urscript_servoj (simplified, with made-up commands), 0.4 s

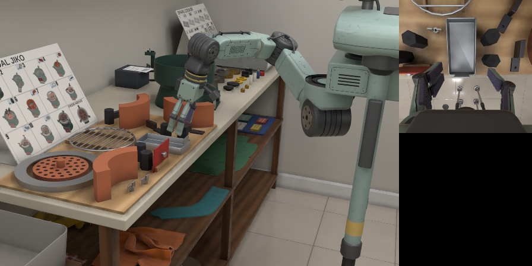R joints 60 108 -70 126 102 -91 71, 637 48 90, 25 -1 -97, -2 -100 0, 93. Torso joints 601. Base. Camera 94 1407 606, 32 -88 -35, -94 -35 3
servoj([1.0424, 1.8792, -1.2186, 2.1951, 1.7850, -1.5806, 1.2325])
rq_move(57)
set_torso([0.601])
set_base([0.000, 0.000, 0.0000])

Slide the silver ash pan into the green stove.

servoj([1.0245, 1.8732, -1.2356, 2.2097, 1.7698, -1.5654, 1.2598])
